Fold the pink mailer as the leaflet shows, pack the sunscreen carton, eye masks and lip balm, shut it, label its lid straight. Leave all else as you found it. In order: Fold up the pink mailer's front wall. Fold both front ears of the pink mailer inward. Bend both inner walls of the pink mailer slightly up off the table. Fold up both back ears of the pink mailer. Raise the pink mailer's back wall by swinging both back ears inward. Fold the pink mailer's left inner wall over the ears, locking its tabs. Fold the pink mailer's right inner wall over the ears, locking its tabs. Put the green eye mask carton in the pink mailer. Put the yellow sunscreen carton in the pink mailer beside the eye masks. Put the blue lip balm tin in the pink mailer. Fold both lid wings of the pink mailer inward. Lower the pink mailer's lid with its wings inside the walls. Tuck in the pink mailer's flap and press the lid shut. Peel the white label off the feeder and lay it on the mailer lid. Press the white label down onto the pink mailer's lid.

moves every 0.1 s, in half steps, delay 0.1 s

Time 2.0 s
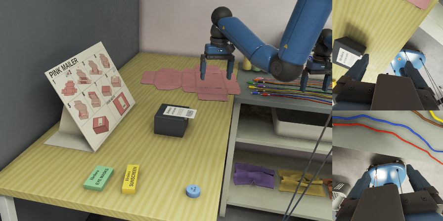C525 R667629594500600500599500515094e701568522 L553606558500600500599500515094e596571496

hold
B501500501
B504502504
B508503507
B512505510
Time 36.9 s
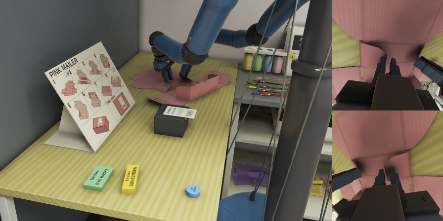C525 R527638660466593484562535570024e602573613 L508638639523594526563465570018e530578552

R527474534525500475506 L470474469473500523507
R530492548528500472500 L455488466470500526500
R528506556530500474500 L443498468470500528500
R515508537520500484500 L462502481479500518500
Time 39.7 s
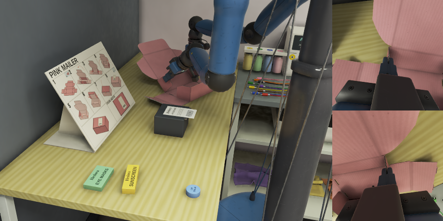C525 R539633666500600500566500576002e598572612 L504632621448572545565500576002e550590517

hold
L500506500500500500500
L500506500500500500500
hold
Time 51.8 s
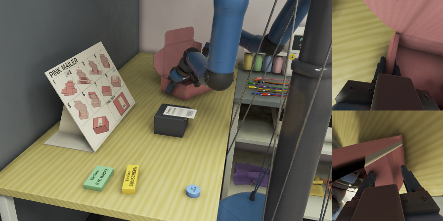C525 R550630650461584462559554560069e617582607 L509645617461585535566500575014e550590519

R494534506544504475500
R492536518555508480486
R490530528559510492500
R489524532558508503490
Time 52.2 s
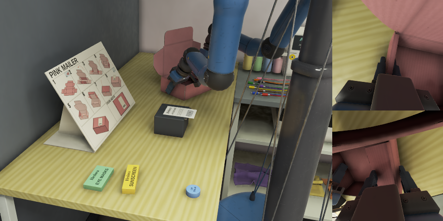C525 R548637651477597491568523569056e617584599 L509645617461586534566500575014e550590520

R490518535549504510487
R491514533540502518490
R494510530530500518485
R496508524520500517482
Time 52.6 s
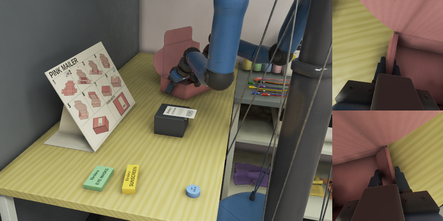C525 R545641658470591528571501571036e623588589 L509645617461585534565500576014e550590520

R498508518513502513500
R501512511506502506490
R500512506504500501488
R499512504
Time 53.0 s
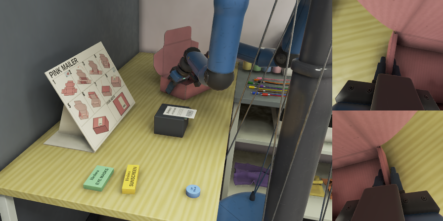C525 R545642661462585536570501571017e627588586 L509645617460585534565500576013e550590520

R501522504
R503534503
R507546504
R509556503500506500510
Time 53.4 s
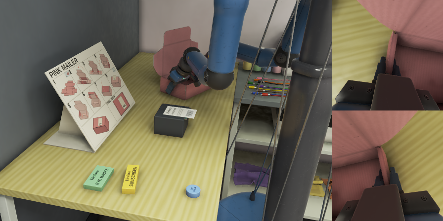C525 R545643661461585536568500573015e627588587 L509646617461586532565500576013e549589521

R512556502499508497500
R512554502
hold
hold
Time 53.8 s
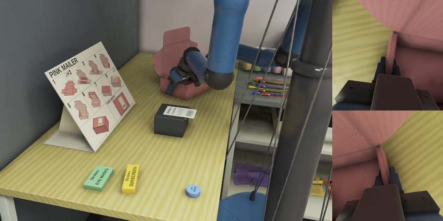C525 R545645661461584537569501572022e627588586 L509646617462586533565500576013e549589521

R505538504502502501491
R503536503
R501524504
R497514503
